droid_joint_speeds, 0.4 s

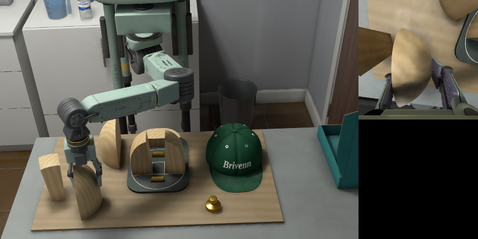R joints -26 103 83 84 78 98 111, 768 -166 892, 0 0 -100, -18 98 0, 61. Torso joints 579. Base. Camera 1820 138 1898, -80 -1 -60, 1 100 -4

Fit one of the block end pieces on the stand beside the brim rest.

[-0.01, 0.07, -0.06, -0.03, -0.06, 0.07, -0.01, 0.57, 0.000, 0.000, 0.000, 0.000]
